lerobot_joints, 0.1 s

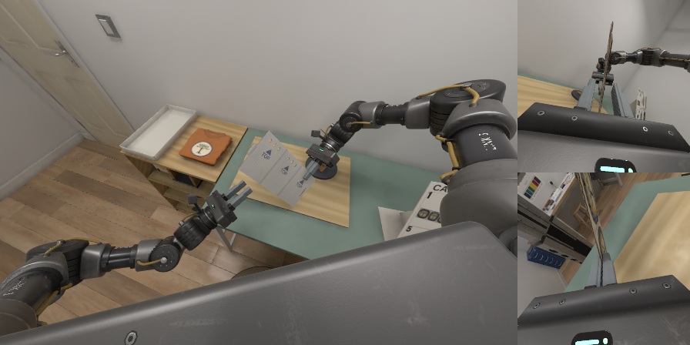R joints 88 47 -122 84 -44 62 40, 441 -263 157, -46 74 -49, 88 29 -39, 1. L joints 40 32 -104 116 42 6 53, 400 -31 220, 42 -87 27, -89 -33 32, 30. Torso joints 782. Base. Camera 121 -15 688, 57 -12 -81, -21 -98 0
{"right_j1.pos": 88.0, "right_j2.pos": 46.6, "right_j3.pos": -122.0, "right_j4.pos": 83.9, "right_j5.pos": -44.5, "right_j6.pos": 62.0, "right_j7.pos": 40.3, "right_grip.pos": 1, "left_j1.pos": 40.1, "left_j2.pos": 32.4, "left_j3.pos": -103.7, "left_j4.pos": 115.6, "left_j5.pos": 41.8, "left_j6.pos": 5.6, "left_j7.pos": 53.4, "left_grip.pos": 27, "t1.pos": 781.7, "forward.pos": 0.0, "left.pos": 0.0, "turn_left.pos": 0.0}

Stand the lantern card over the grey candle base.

{"right_j1.pos": 86.6, "right_j2.pos": 47.5, "right_j3.pos": -121.5, "right_j4.pos": 83.4, "right_j5.pos": -41.4, "right_j6.pos": 63.2, "right_j7.pos": 36.1, "right_grip.pos": 0, "left_j1.pos": 37.7, "left_j2.pos": 31.0, "left_j3.pos": -102.5, "left_j4.pos": 115.9, "left_j5.pos": 45.6, "left_j6.pos": 10.3, "left_j7.pos": 50.2, "left_grip.pos": 27, "t1.pos": 781.9, "forward.pos": 0.0, "left.pos": 0.0, "turn_left.pos": 0.0}
